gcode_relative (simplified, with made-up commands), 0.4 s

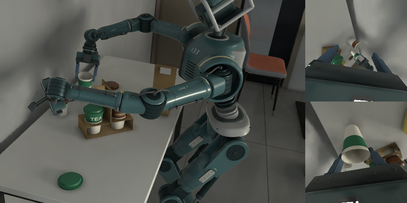R 589 -174 132, 10 44 -89, -99 7 -7, 74. L 669 243 236, 29 -75 -60, 42 -46 78, 102. Base. Camera 404 1436 900, -8 -88 -48, -99 5 9

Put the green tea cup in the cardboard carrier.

T1 G91 G1 X-52.3 Y18.5 Z-0.4 A-13.7 B-5.5 C24.5 S70.0
